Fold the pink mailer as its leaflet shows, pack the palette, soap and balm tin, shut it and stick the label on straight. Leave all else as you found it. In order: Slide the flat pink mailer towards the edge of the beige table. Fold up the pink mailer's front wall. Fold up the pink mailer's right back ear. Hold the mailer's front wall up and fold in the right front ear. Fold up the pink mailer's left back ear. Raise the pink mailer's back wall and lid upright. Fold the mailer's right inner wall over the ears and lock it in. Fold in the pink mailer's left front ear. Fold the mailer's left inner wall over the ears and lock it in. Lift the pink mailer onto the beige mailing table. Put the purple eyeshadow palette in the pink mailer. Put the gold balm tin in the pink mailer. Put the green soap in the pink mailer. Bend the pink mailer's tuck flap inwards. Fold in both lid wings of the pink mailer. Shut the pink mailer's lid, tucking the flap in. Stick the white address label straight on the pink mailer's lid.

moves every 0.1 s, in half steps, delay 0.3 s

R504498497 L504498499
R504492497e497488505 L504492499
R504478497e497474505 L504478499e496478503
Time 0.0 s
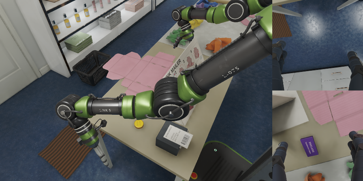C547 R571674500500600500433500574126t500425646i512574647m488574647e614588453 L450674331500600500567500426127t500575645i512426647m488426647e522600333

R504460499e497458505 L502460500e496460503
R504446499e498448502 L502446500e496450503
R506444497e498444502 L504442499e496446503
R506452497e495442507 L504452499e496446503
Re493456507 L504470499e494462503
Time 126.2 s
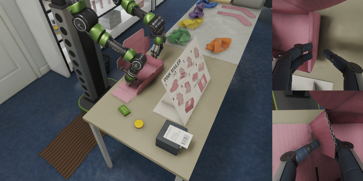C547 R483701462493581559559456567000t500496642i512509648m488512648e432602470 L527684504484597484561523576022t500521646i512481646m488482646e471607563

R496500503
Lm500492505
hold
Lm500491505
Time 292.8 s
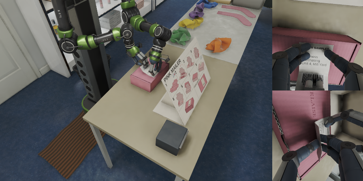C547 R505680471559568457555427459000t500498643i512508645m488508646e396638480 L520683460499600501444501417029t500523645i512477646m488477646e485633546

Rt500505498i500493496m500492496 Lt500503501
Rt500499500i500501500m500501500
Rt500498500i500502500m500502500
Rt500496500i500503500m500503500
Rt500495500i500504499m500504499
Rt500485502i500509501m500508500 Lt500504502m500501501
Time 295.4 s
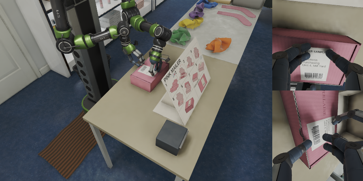C547 R497679476557572460559431459023t500479646i512519647m488519646e392637479 L521683460499600501444500417032t500526646i512477646m488477647e485633547

R467550523
R485562510
R502560500 Lt500500501
R509544495
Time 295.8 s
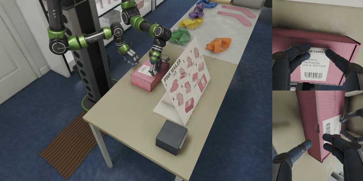C547 R489684482560567457555426461022t500479646i512519647m488519646e383635474 L521683459499600501444500417032t500525646i512477646m488477647e485633547

R509524495 Lt500499500
hold
hold
hold
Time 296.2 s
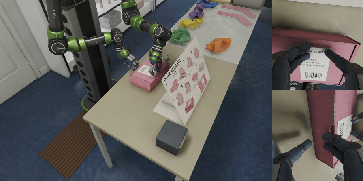C547 R489693482561567457555426461022t500479646i512519647m488519646e383635474 L521683459499600500444500417031t500525646i512477646m488477647e485633547

Lt500499500
L497506507
L488506512502500498500
L479506519499500494500
L469508525499502492500t500499500
L466506528497502492500
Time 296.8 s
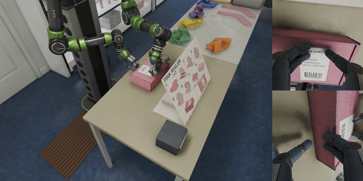C547 R489694482561567457555426461022t500479646i512519647m488519646e383635474 L521683459499600501444500417031t500525646i512477646m488477647e485633547

L466506528497504492500
L466506528497504492500
L467508525497504492500
L466508526497502494500t500501500
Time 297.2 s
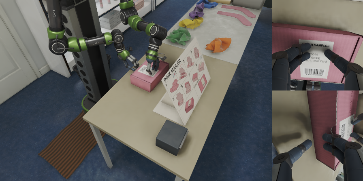C547 R489693482561567457555426461022t500479646i512519647m488519646e383635474 L516683463504600498444500417029t500523645i512477646m488478646e480635553

L467508525
L466508528500500498500
L467504525t500502500
L467504525t500502501m500498501
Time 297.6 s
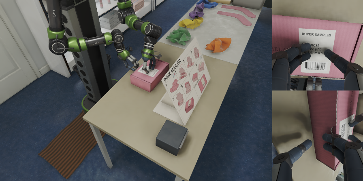C547 R489694482561567457555426461022t500479646i512519647m488519646e383635474 L512683466507600496443501418028t500523645i512477646m488478646e477637557

L467504525
L469504523
L476504518
hold
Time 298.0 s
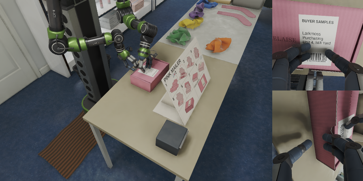C547 R489694482561567457555426461022t500479646i512519647m488519646e383635474 L506684470508600496443501418030t500524646i512477646m488477647e473638564

Lm500498500
hold
hold
R478486503t500493499i500509500m500508500 L501478506t500509500i500491500m500489500
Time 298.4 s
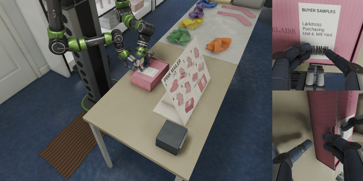C547 R489694482561567457555426461022t500479646i512519647m488519646e383635474 L503684472508600496443501418031t500524646i512477646m488477647e472638566

R456470505t500484499i500517500m500517500 L506454511t500519499i500485500m500481500
R442452493t500483500i500518500m500518500 L519436519t500516499m500485500
R443440474t500488500 L533438529t500508500m500493500
R445432460 L544444538t500501500m500499500
R449430455 L551448543t500498500m500501500
R449430455 L551448545
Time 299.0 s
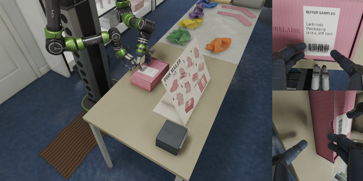C547 R482688482561567458555426461053t500464646i512534647m488534647e375632471 L505677474508600496443501418061t500540645i512464646m488461647e472638566

R451434457 L551450545t500499500m500501500
R465454469 L549450545
R481476485 L547452541
L533466529
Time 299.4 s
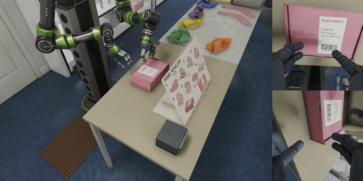C547 R474677474561567458555426461060t500461645i512538647m488538646e364627472 L513668481508600496443501418061t500539645i512463646m488461647e474638566

L519482515
hold
L500498502
hold
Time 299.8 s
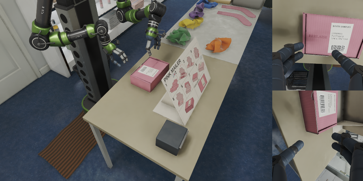C547 R470672471561567458555426461060t500461645i512538647m488538646e361626474 L521661487508600496442501418061t500539645i512463646m488461647e475638565

hold
hold
hold
hold
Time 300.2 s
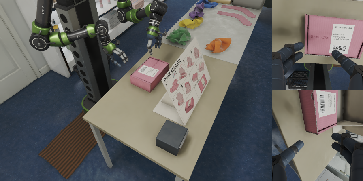C547 R470672471561567457555426461060t500461645i512538647m488538646e361626474 L521661487508600496442501418061t500539645i512463646m488461647e476638565

hold
hold
hold
hold
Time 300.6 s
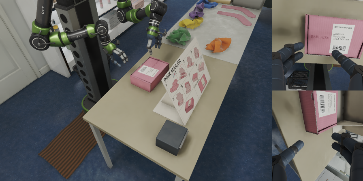C547 R470672471561567457555426461060t500461645i512538647m488538646e361626473 L521661487508600496442501418061t500539645i512463646m488461647e476638565

hold
hold
hold
hold
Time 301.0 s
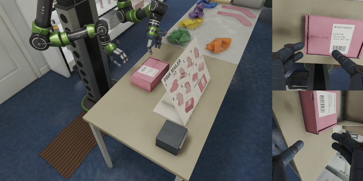C547 R470672471561567457555426461060t500461645i512538647m488538646e361626473 L521661487508600496442501418061t500539645i512463646m488461647e476638565

done
